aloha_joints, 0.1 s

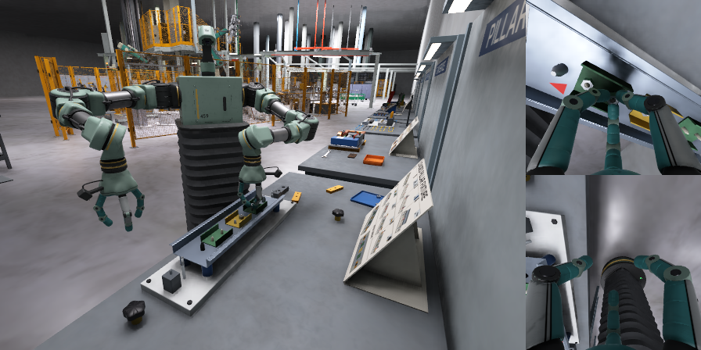R joints 88 50 -101 84 -117 92 -10, 542 -352 135, 0 1 -100, -96 -29 0, 69, tips 0 -42 147, 37 21 147, -37 21 146. L joints 71 19 -85 95 -144 109 49, 485 49 92, 1 0 -100, 99 16 1, 11, tips 0 13 146, 12 -7 146, -12 -7 146. Torso joints 448. Base. Camera 1271 -225 492, -88 35 -33, 37 93 1
[1.240, 0.339, -1.486, 1.652, -2.505, 1.902, 0.853, 0.08, 0.000, 0.013, 0.146, 0.012, -0.007, 0.146, -0.012, -0.007, 0.146, 1.529, 0.877, -1.763, 1.467, -2.048, 1.600, -0.172, 0.48, 0.000, -0.042, 0.147, 0.037, 0.021, 0.147, -0.037, 0.021, 0.146, 0.448, 0.000, 0.000, 0.000]

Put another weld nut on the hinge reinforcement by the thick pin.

[1.230, 0.338, -1.489, 1.646, -2.510, 1.893, 0.853, 0.00, 0.000, 0.003, 0.142, 0.000, 0.000, 0.139, 0.000, 0.000, 0.139, 1.529, 0.876, -1.763, 1.466, -2.048, 1.600, -0.172, 0.48, 0.000, -0.043, 0.146, 0.037, 0.021, 0.147, -0.037, 0.022, 0.146, 0.448, 0.000, 0.000, 0.000]
